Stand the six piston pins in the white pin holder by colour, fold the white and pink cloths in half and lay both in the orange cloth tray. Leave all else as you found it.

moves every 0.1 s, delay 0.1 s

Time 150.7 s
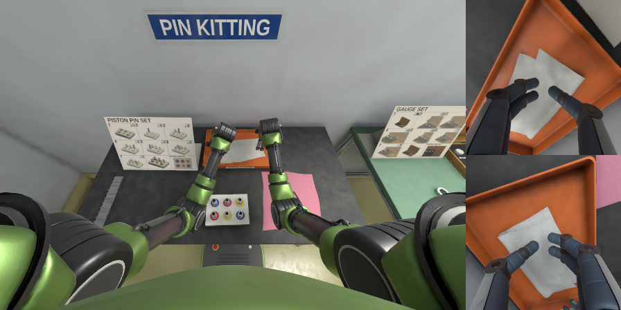C557 R536679382493600500482498402014t500484645i512515647m488515646e548649283 L484679376505599510443495582014t500516645i512485647m488485647e459648281 E500557

R497511502500502508500 L512511485509464494500
R497511502500502508500 L511511485509464494500
R497512502500501506500 L510512487508469495500
R498515501500501505500 L507515490506476496500
R499517501 L505518493503485498500
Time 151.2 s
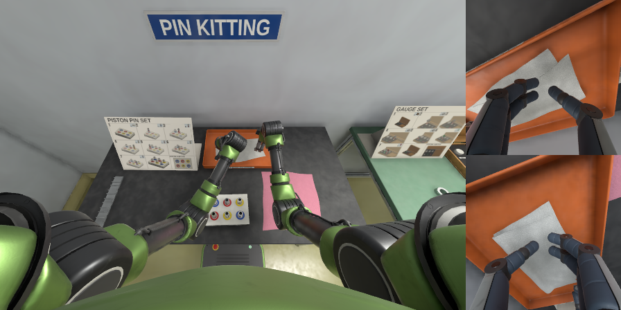C557 R534684383483598499481496402014t500484645i512515647m488515646e550649282 L489684371505597523411493546014t500516645i512485647m488485647e461650277 E500557

R499519500 L503521496501492499500
R499519499 L501520498
R499517499 L500518499
R499513499 L499514498
hold
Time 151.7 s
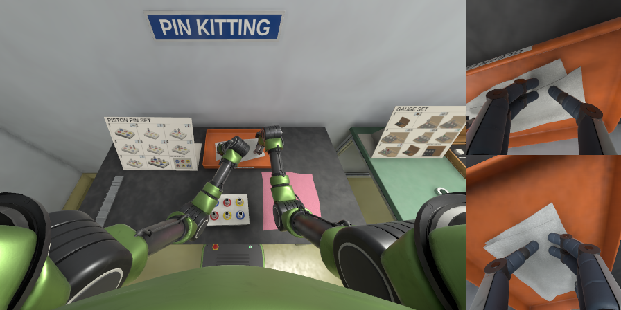C557 R534691383481598500480496402014t500484645i512515647m488515646e550650281 L490691370503597525407494536014t500516645i512485647m488485647e461650275 E500557

R502503499
R505501498500500499500
R509500498
R512500498500500498500
R514499498500500497500
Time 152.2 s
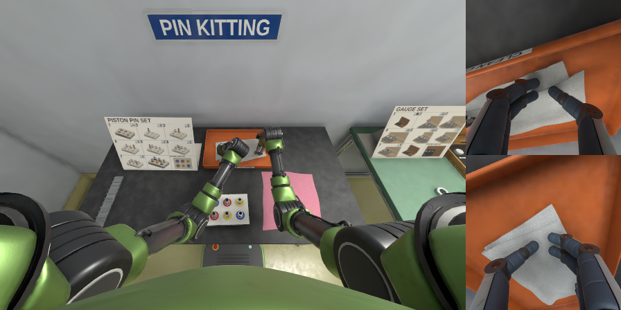C557 R536693383481598500480496402014t500484645i512515647m488515646e550650281 L490693370504597525407494536014t500516645i512486646m488485647e461650275 E500557

R515499499 Li500498501
R515499499500500497500i500499499
R513500499 Li500498502
R510500498500500498500
hold
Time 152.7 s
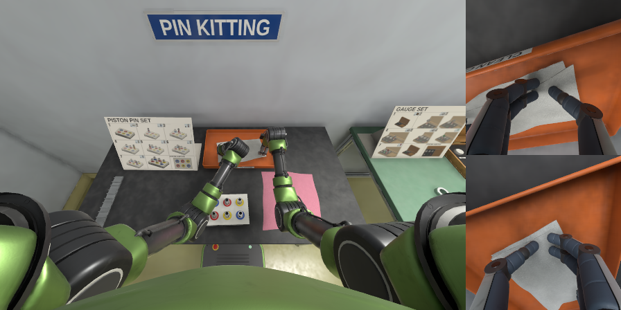C557 R542693383485599500480496402013t500484645i512514646m488515646e552650281 L490693370504597525407494536014t500516645i512486646m488485647e461650275 E500557

R503499499 Li500497502
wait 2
Li500496501
R499498500 L499501499
R499493499 L499496499
R499486499 L500489499
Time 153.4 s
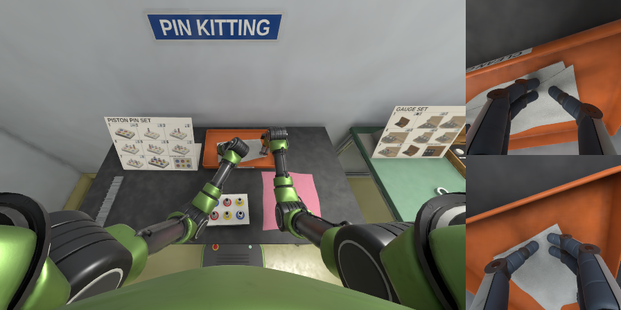C557 R543693383485599499480497402013t500484645i512514646m488515646e552650280 L490693370504597525407494536014t500516645i512486646m488485647e461650275 E500557

R499475498 L500476498500501500500
R499465495500499499500t500495500i500505500m500505500 L501465496499503500500t500504500i500496500m500495500
R497463484500499498500t500487500i500514500m500513500 L502464487495512500500t500512500i500489499m500487499
R495467472500498497500t500479500i500521500m500520500 L503469477491522500500t500520500i500482499m500479500
R494475459500498496500t500475500i500526500m500525500 L502477466488533500500t500525500i500476500m500474500
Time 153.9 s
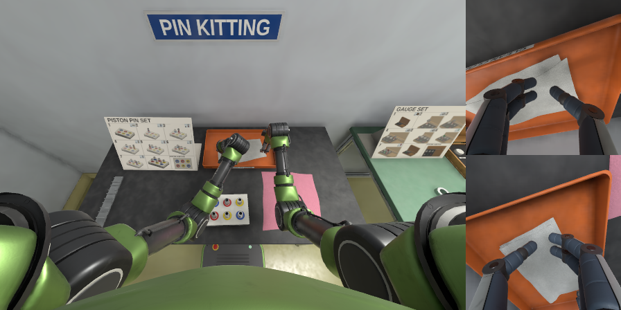C557 R543683381486599500480497402023t500479645i512519646m488520646e552650281 L490684369504597524409494540024t500521645i512479647m488481647e461650276 E500557

R493481450500497495500t500479500i500522500m500522500 L501482460487540501500t500522500i500478500m500478500
R494484444500497494500 L498485458488545502500
R495485442500497495500i500507500 L496485460491547503500
R498484442500498495500 L493483462494548505500m500497500
R499484443499498495500t500499500 L491482466497547506500
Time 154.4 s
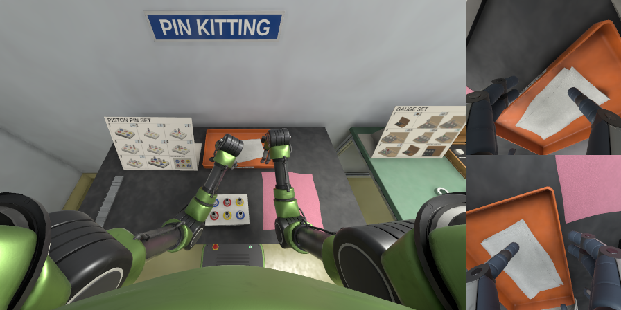C557 R541675363493600500484499401078t500452646i512547646m488547647e551654267 L491676354510599503442503581078t500548646i512453647m488454647e456653268 E500557

R501484447499499495500 L491482471500543506500
R501485454499499496500 L491483477502537506500
R501488465 L493486483503528504500
R501492476 L494490489502519503500
R501496486 L497494494
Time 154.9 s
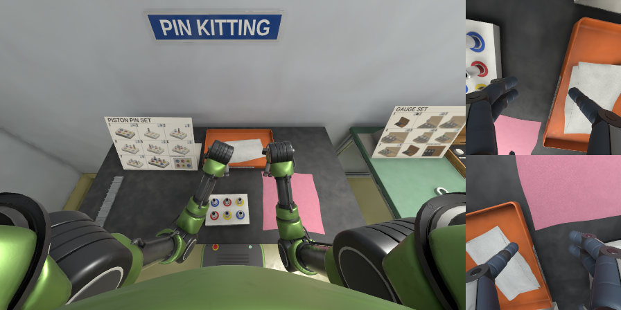C557 R541669344499600500486500401079t500451646i512548647m488548647e553656252 L488670344502600499491502600080t500549646i512452647m488452647e451655260 E500557

L498497497501505501500
R500499497
hold
L500500499500500500500
hold
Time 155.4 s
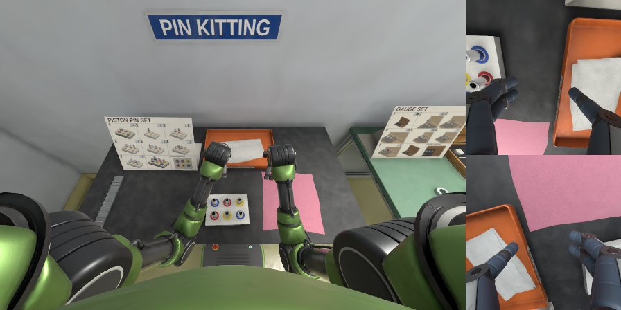C557 R541668340499600499486499401079t500451646i512548647m488548647e553657250 L486668342500600500504500600080t500549646i512452647m488452647e450656258 E500557

B499497500
B495489500
B489478500
B483467501
B478458501
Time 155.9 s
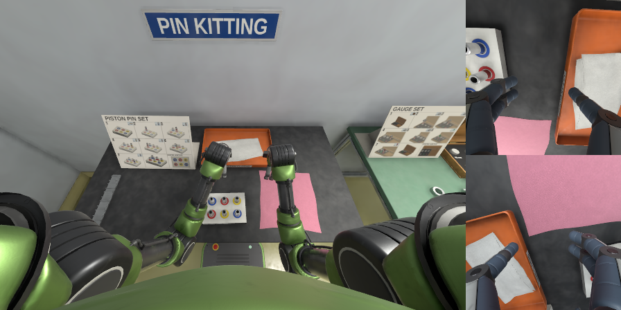C557 R543668339500600499486499401079t500451646i512548647m488548647e554656249 L488669341501600500504500600080t500549646i512452647m488452647e451655258 E500557

B475450501
B473446500
B472444501
B472445501
B474447501
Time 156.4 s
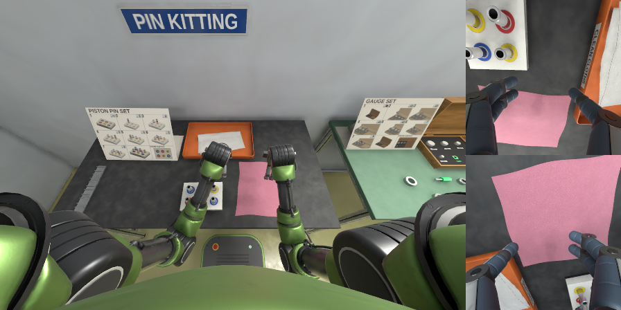C557 R541668340499600499486499401079t500451646i512548647m488548647e550657252 L486668342500600500504500600080t500549646i512452647m488452647e447656260 E500557

L499499499 B477453500
B480460500
B485470501
B490480501
hold
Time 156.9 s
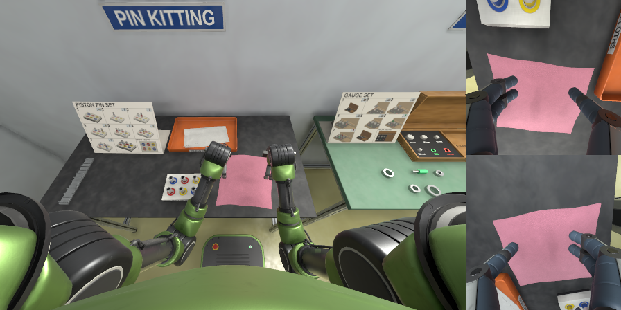C557 R540668340499600500486499401079t500451646i512548647m488548647e550657252 L485668342500600500504500600080t500549646i512452647m488452647e447656260 E500557

R496500500500500499500
hold
hold
R502499498
hold
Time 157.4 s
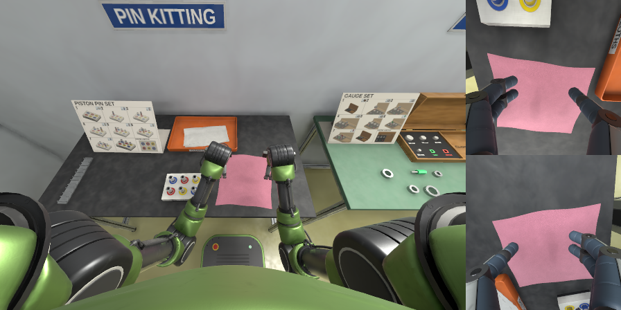C557 R542668340500600499486499401079t500451646i512548647m488548647e554657249 L487668342500600500504500600080t500549646i512452647m488452647e451655258 E500557

hold
hold
hold
R498506498 L499506499
R498514496500499500500 L500514497500501500500
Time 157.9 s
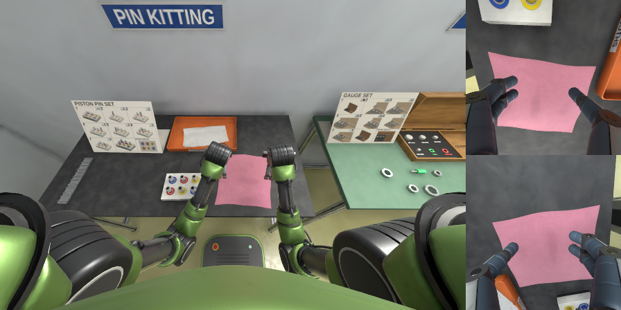C557 R541668340500600500486499401079t500451646i512548647m488548647e553657250 L487668342500600500504500600080t500549646i512452647m488452647e450656258 E500557

R497529492 L502529494
R495541490501498500500 L502541493500502500500
R494549489501498499500 L502549492500502500500
R494551489501497499500 L502550493500502500500
R495543492 L501543494500502499500
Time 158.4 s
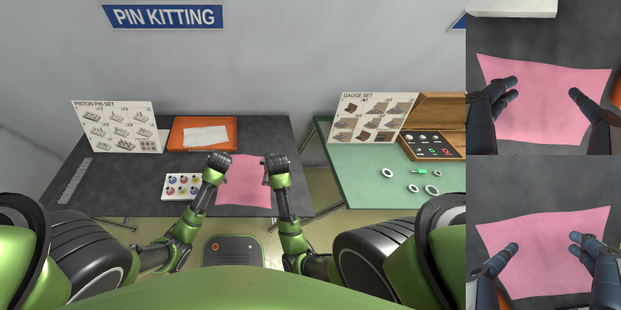C557 R540680337500600500487500401079t500451646i512548647m488548647e555657242 L487680340500600500506500600080t500549646i512452647m488452647e447656253 E500557

R497534494 L501534496
R499525497 L500525497
R500519498 L500519498
R500512498 L500512499
L500506499
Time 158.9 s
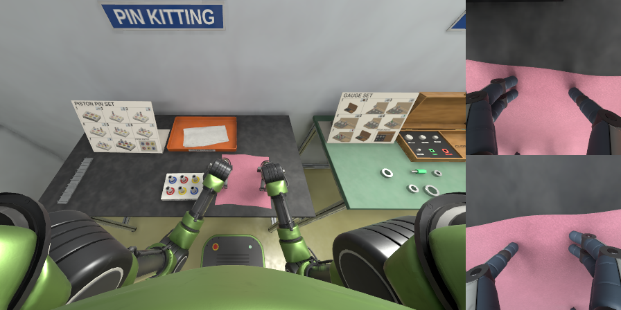C557 R539694335500600500489500401079t500451646i512548647m488548647e556656236 L488694339500600499507500600080t500549646i512452647m488452647e445657248 E500557

hold
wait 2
R500501499m500501500 L500502499
Rt500504500i500495500m500496500 L500501499t500496500i500504500m500504500
R500500499t500511500m500495500 Lt500489500i500511500m500511500
Ri500494500 Lt500490500i500508500m500508500
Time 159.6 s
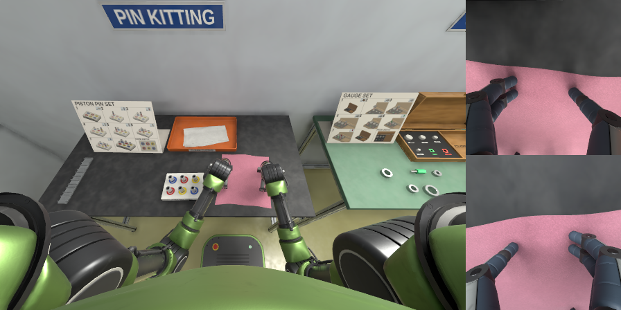C557 R539695336500600500489500401078t500452646i512547646m488547646e557656236 L488695339500600499507501600080t500549646i512452646m488452647e445657249 E500557

Rt500505500i500495500m500495500 Lt500479498i500517499m500515499
Rt500504500i500495500m500495500 Lt500471494i500524497m500522497
Ri500495500m500495500 Lt500473493i500524496m500522496
Ri500495500m500495500 Lt500483496i500520497m500517497
Ri500495500m500495500 Lt500495500i500510499m500509499
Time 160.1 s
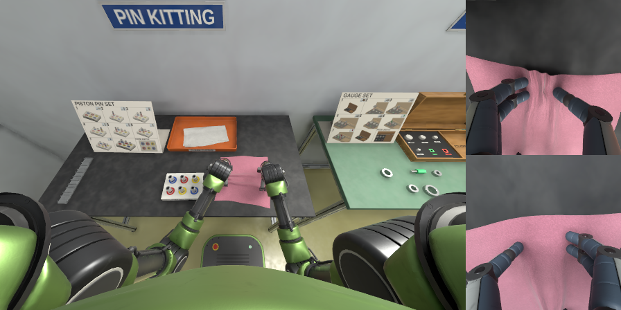C557 R539695336500600500489500401065t500460646i512542646m488543646e557656236 L488695339501600499507501600028t500519641i512473644m488475644e445657248 E500557

Rm500495500 Lt500501503i500504501m500503501
Rt500505499m500497500 Lt500504503i500500502m500500502
Rt500514497i500490499m500490499 Lt500504503m500499502
Rt500521495i500484498m500484498 Lt500503502m500499501
Rt500514497i500487498m500486498 Lt500503502i500499501m500499501
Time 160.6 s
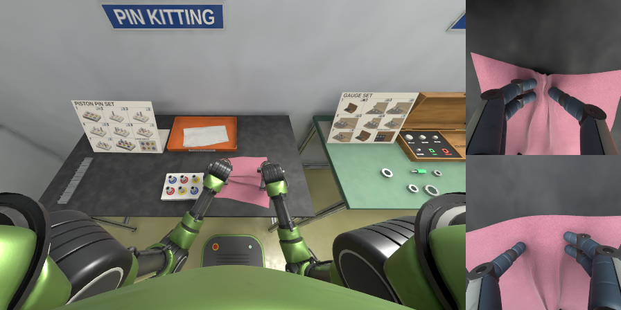C557 R539695335500600500489500401056t500466645i512538646m488540646e557656236 L488695339501600500507500600018t500517643i512482645m488482645e445657248 E500557

R500500500t500507500i500492500m500491500
Rt500501502i500496501 Li500498501m500498501
Rt500499502i500498501
Lt500502501
Rt500499501
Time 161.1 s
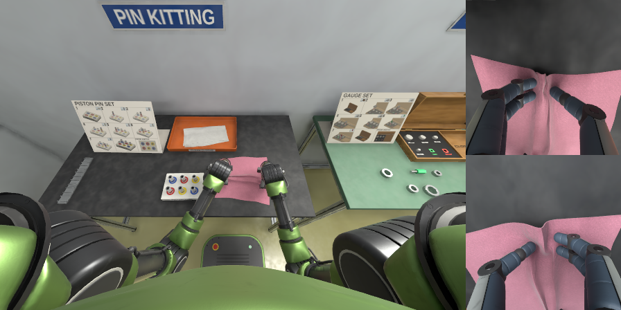C557 R539695336500600500489500401029t500479643i512524646m488527645e557656236 L488695339501600500507500600020t500519644i512481645m488481646e445657248 E500557

Rt500499501i500500501m500499501
Rt500498501i500501501 Li500499501
Rt500505499i500496500m500495500 Lt500501501i500500501m500500501
Rt500514495i500489497m500488497
Rt500522491i500482494m500481495 Lt500500501
Ri500485495
Rt500508498i500492498m500492498 Li500501500m500501500
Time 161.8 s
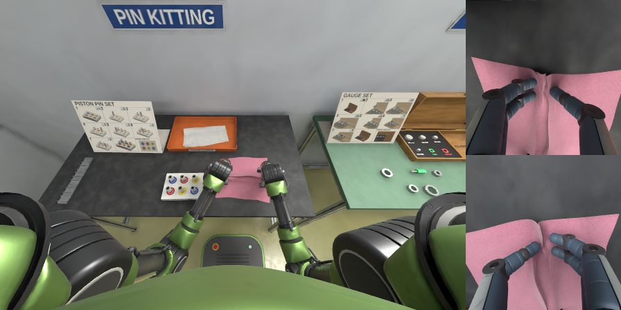C557 R539695336500600500489500401008t500491640i512514644m488516644e557656236 L488695339501600500507500600020t500518645i512482646m488482646e445657248 E500557

R500500499t500499503i500499501m500499501
Rt500505499i500494499m500494499 L500502499t500495498i500505499m500505499
Rt500510496i500489497m500489497 Lt500486494i500511496m500512496
Rt500512494i500488495m500488496 Lt500478489i500518493m500518493
Ri500488495 Lt500481490i500517493m500517493
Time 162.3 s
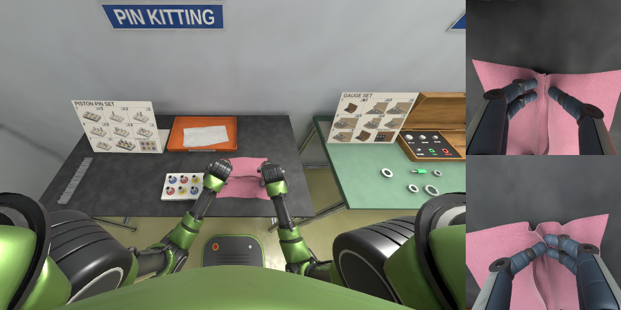C557 R539695336500600500489500401000t500496640i512509644m488510643e557656236 L488695339501600500507500600011t500513643i512485645m488486645e445657248 E500557

Rt500513494i500487495m500489496 Lt500487494i500513496
Li500512496
L499498499
R500499499t500514493i500486494m500488495 L499497499t500486494i500513495m500512496
R500497499m500487495 L499496499t500486493m500512495
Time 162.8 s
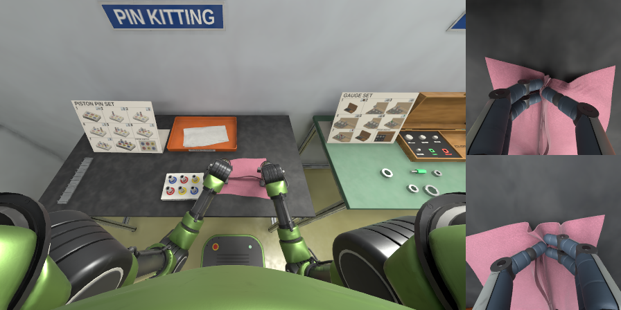C557 R539695336500600500489500401000t500497641i512509644m488509644e557656236 L488695339501600500507500600000t500506641i512491644m488492643e445657248 E500557

R500495499 L500494499i500514494m500513495
R500492499 L500492499t500485492
R500489499t500515492i500485493m500487494 L500489499
R500483499 L500484499i500514494m500513494
R500477499 L500477499
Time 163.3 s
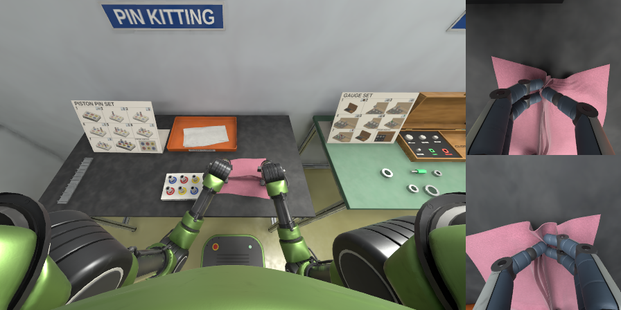C557 R539692335500600500489500401000t500497641i512509644m488508644e556656236 L488692339501600500507500600000t500506641i512491644m488492644e445657248 E500557

R499474499 L500474500
R499476499 L499477499
R500483499 L499484499
R500490499
L500495499
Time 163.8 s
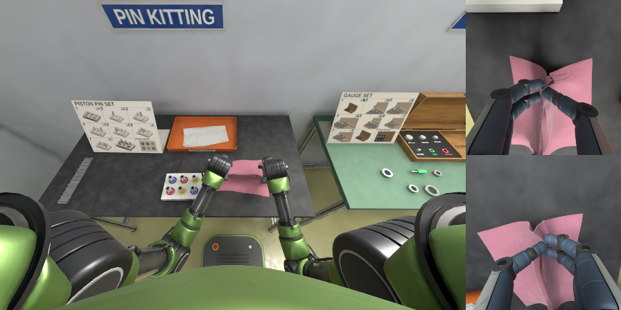C557 R539684335500600500489500401000t500497641i512509645m488508644e556656238 L488684339501600500507500600000t500506641i512492644m488492644e446656250 E500557

hold
hold
hold
R500505501 L500503499
R501510502 L500507499
R501516504 L500511499500500501500
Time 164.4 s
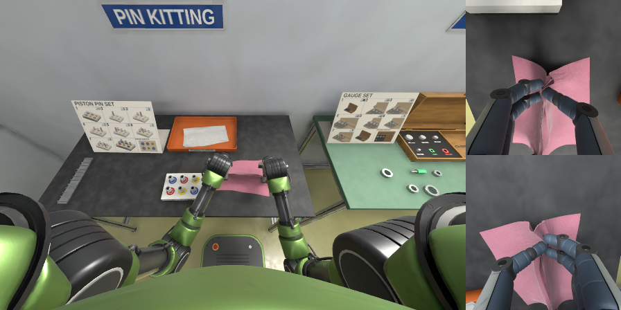C557 R539683335500600500489500401000t500497641i512509645m488508644e556656239 L488683339501600500507500600000t500506641i512492644m488492644e446656251 E500557

R501520505500500501500 L500514499
R501520506 L500514499
R501517505t500514492i500485494 L500512499
R501511503t500507496i500491496m500493497
Rt500492502i500503500m500504501
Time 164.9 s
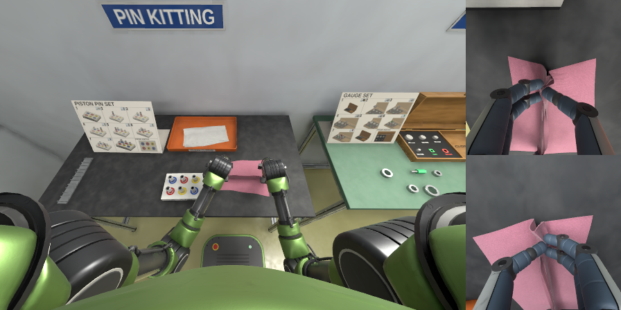C557 R539690338500600500489500401000t500497641i512509645m488508644e556656239 L488688339500600499507501600000t500506641i512492644m488492644e446657250 E500557

Rt500482504i500511502m500512502 L499501499
Rt500481504i500513502m500513502
Ri500510502
Rt500495501m500504501 L500500499
Ri500501500
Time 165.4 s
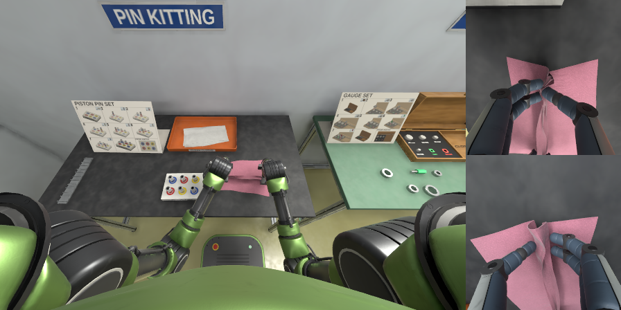C557 R540692338499600500489500401021t500480645i512519646m488519646e556656238 L488689339500600500507500600000t500506641i512492644m488492644e446657249 E500557

R499499500t500495500i500505500m500505500
R499496502t500487500i500513500m500513500
R500492504t500486500i500514500m500514500
R500489506
R501488507t500498500i500502500m500502500
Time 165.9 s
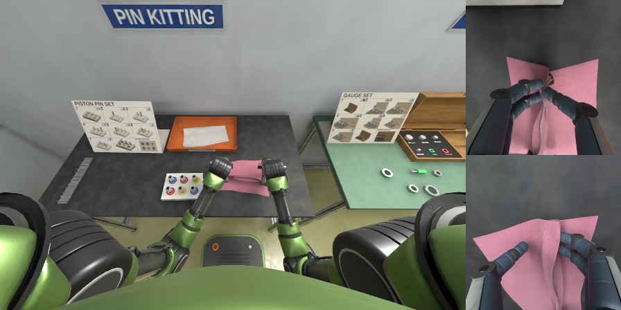C557 R539691339500600500489500401050t500466645i512533647m488533647e555656239 L488689339500600500507500600000t500506641i512492644m488492644e446657249 E500557

R500491505t500496500i500504500m500504500
Rt500497500
hold
R500499500
hold
hold
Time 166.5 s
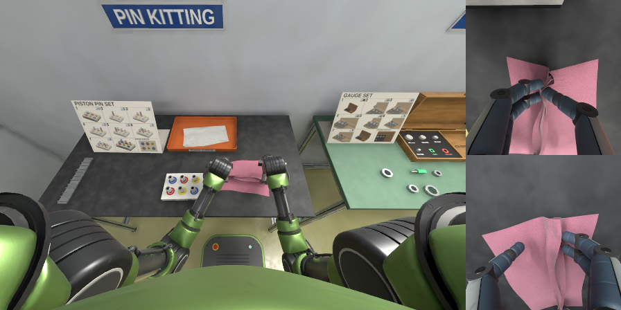C557 R540688341499600500489500401059t500461645i512537647m488537647e555657242 L488689339500600500507500600000t500506641i512492644m488492644e446657249 E500557

hold
R500504496
R499509492500500499500t500504500i500496500m500496500
R499514492i500497500m500497500
R499516494t500512498i500491498m500491498
R500512497t500502500i500498500m500498500
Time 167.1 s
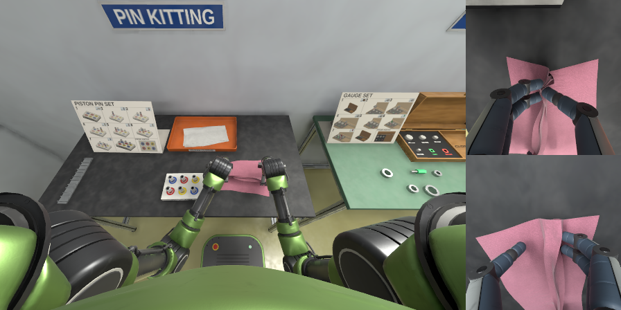C557 R539691339500600500489500401053t500465645i512535647m488535647e555656240 L488689339500600500507500600000t500506641i512492644m488492644e446657249 E500557

Rt500509499i500492499m500492499
Rt500497501i500502501m500502501
Rt500502501i500497501m500497501
Rt500503501i500496501m500496501
Ri500495500m500495500
Rt500505500i500494500m500494500
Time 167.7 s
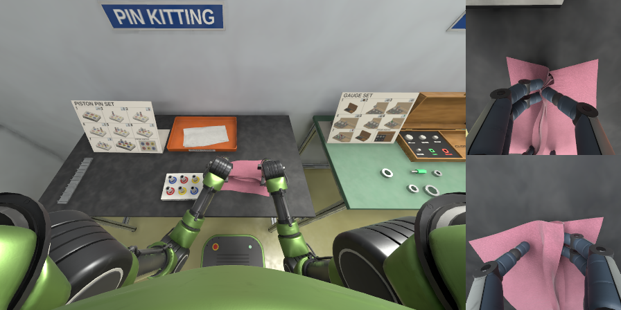C557 R540694339500600500489500401041t500471646i512529647m488529647e556656239 L488689339500600500507500600000t500506641i512492644m488492644e446657249 E500557

Rt500505500i500494500m500494500
Rt500505500i500494500m500494500
Rt500505500i500494500m500494500
Rt500505500i500494500m500494500
Rt500505500i500494500m500494500
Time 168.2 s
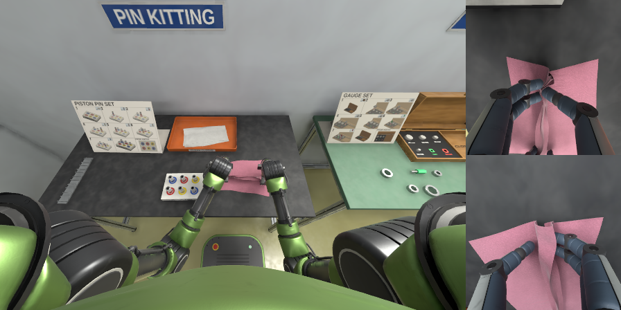C557 R540694339500600500489500401025t500479646i512520647m488520647e556656239 L488689339500600500507500600000t500506641i512492644m488492644e446657249 E500557

Rt500505500i500494500m500494500
Rt500505500i500494500m500494500
Rt500505500i500494500m500494500
Rt500505500i500494500m500494500
Rt500505500i500494500m500493500
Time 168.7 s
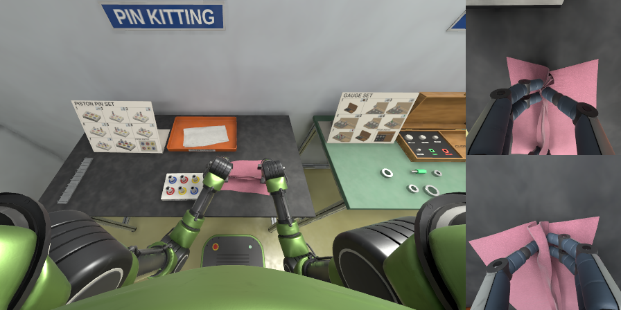C557 R540694339500600500489500401010t500485646i512513647m488513647e556656239 L488689339500600500507500600000t500506641i512492644m488492644e446657249 E500557

Rt500505499i500494499m500493499
Rt500506500i500493499m500493499
Rt500506500i500493499m500492499
Rt500501499
Rt500512495i500490496m500488495
